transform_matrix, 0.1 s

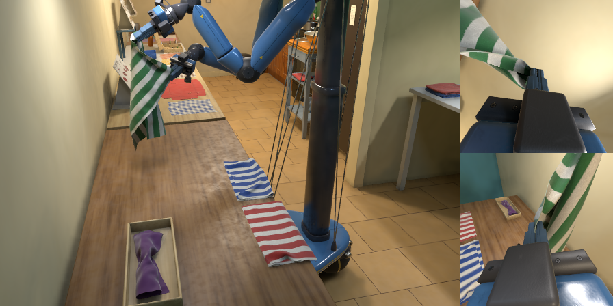R 583 63 1184, 56 79 -24, 82 -49 30, 5. L 688 126 1347, 88 8 -47, 39 47 80, 2. Base. Camera 649 1578 1540, -17 -89 -42, -98 20 -2
right matrix: -0.121 0.820 0.560 0.583 0.365 -0.488 0.793 0.063 0.923 0.300 -0.240 1.184; gripper: 0.005
left matrix: -0.286 0.386 0.877 0.688 0.881 0.465 0.083 0.126 -0.376 0.797 -0.473 1.347; gripper: 0.002
base: 0.000 0.000 0.000

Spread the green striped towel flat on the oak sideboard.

right matrix: -0.121 0.820 0.559 0.583 0.365 -0.487 0.793 0.063 0.923 0.300 -0.240 1.184; gripper: 0.000
left matrix: -0.286 0.385 0.877 0.688 0.880 0.467 0.082 0.126 -0.378 0.796 -0.473 1.347; gripper: 0.000
